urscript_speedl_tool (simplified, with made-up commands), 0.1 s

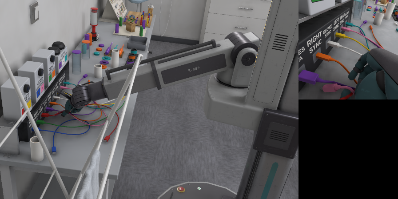R -303 850 1356, -49 87 6, 12 0 99, 6, tips 17 30 104, 18 66 105, 6 36 87, -9 31 79, -19 32 71. Base. Camera 874, 5 48 88, 99 -10 0

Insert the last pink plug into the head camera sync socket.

speedl(in_tool([-0.009, 0.000, -0.005, 0.00, 0.00, 0.00]), a=5)
rq_move(228)
set_thumb([0.000, -0.049, 0.010])
set_index([0.000, 0.040, 0.000])
set_middle([0.000, 0.000, 0.000])
set_ring([0.000, 0.000, 0.000])
set_little([0.000, 0.000, 0.000])
set_base([0.000, 0.000, 0.00])
